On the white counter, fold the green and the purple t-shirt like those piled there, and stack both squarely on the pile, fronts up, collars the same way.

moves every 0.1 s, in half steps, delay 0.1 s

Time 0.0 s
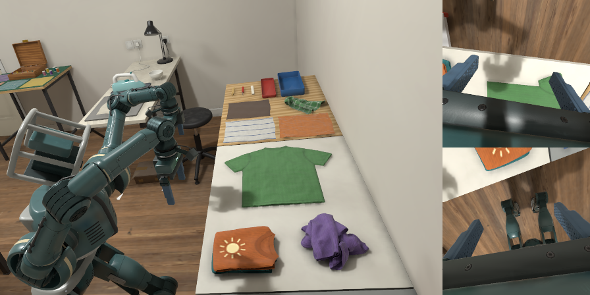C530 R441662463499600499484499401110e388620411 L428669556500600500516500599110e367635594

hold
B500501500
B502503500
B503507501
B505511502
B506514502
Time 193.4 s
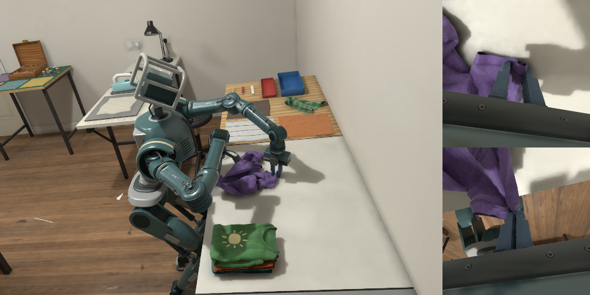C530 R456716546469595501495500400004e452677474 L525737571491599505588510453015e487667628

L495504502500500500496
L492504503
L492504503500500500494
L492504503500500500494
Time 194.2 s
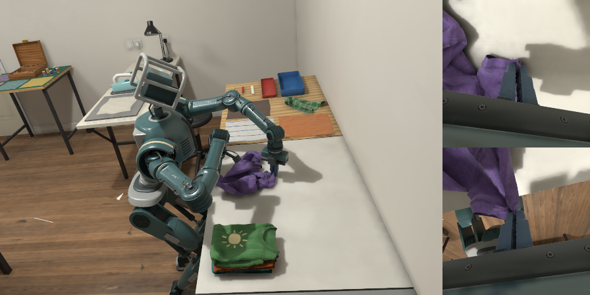C530 R456716546469595501495500400004e452677474 L523737572491600505588510453005e487665631

hold
hold
L500506500
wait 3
R501494507 L506494502499506497500
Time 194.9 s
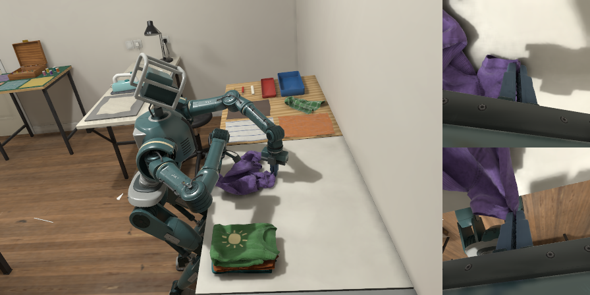C530 R456716546469595501495500400004e452677474 L523737572491600505588510453004e487665631

R503488514 L513482505499514493500
R505482519 L519468507496518488500
R506478522e522480520 L521458506495522485500e497466518
R509474527 L525452508495524485500e496464516
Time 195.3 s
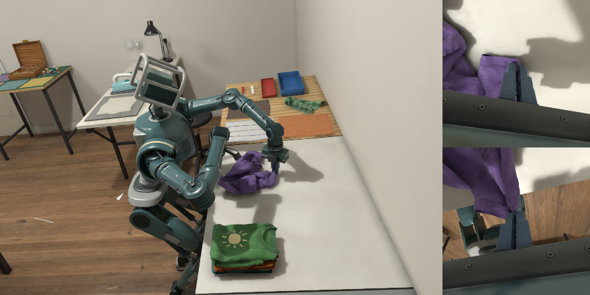C530 R457714549469595501495500400004e456675477 L526732573498600503583504445004e487661634

R507472531 L529450509498526484500e493466517
R506470533 L530446510498528482500e493466519
R506470533 L530444510499528480500
R506470535 L530446510499528480500
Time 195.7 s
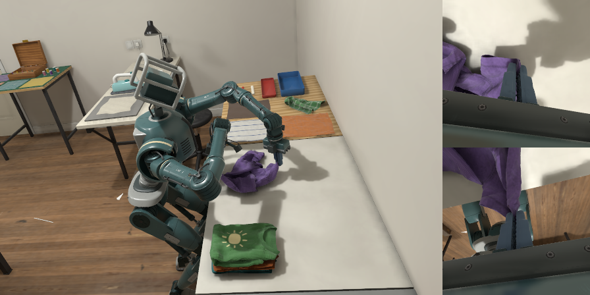C530 R459708555470595501495500400004e463670483 L532721575510599501571493430004e486654638

R503468536 L532448513501526481500
R503466536502500501500 L533448515504526480500
R502464538 L533448515506526481500
R502464539503500499500 L535448516507526481500e489474511
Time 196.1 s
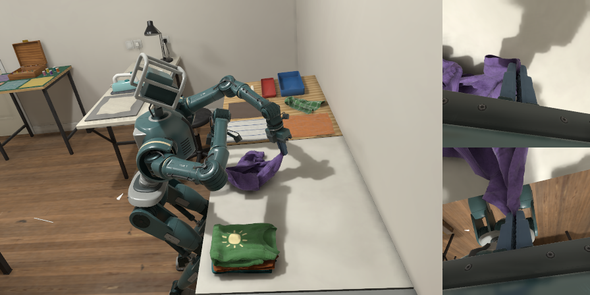C530 R460701563469595502495500400004e468666490 L539710578524597498554485417004e484649642

R502460544503500499500 L538448519507526481500e489476511
R501458546505500498500 L539446522508526480500e490476515
R502456548505500498500 L540446524510526480500
R502454550505500498500 L539444526512526481500
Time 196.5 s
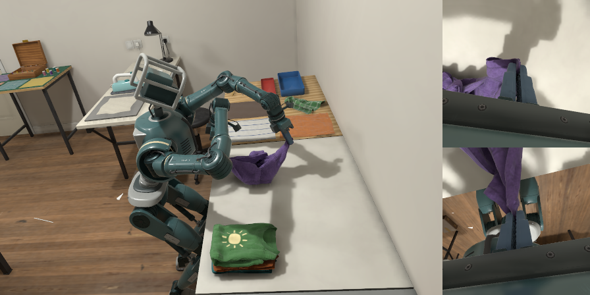C530 R460692572471595504495503400004e472659499 L547699582537593498535484408004e482644644

R501452552507500499500 L539446526512526481500
R502452550508502497500e505462541 L538446528510524480500
R502452550508502497500 L538446530510522480500
R502452550507502499500 L536446529511518483500
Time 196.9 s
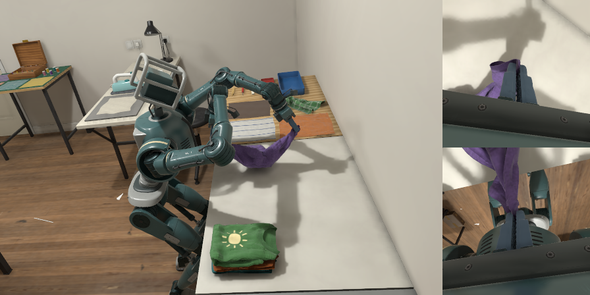C530 R461682583473596508494507400004e474652508 L555687588549587497515488402004e481641649

R502452548507500499500 L534446529509516482500
R503452546508500497500 L529446529509514484500e487480516
R500452548508502497500 L525444529507510483500
R500450548508502497500 L522442530504506484500
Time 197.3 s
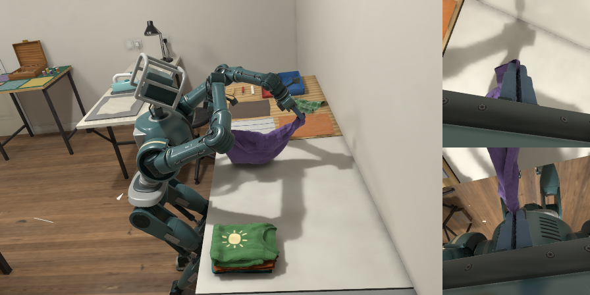C530 R461671593474596514494512401004e475646517 L562675594559580497503494400004e479637652

R501448546510502497500 L522444532503504486500
R501446546512500498500 L522440537503504486500
R502444548514502497500 L519436538502504484500
R502442550514502497500e486468535 L519434540502504484500
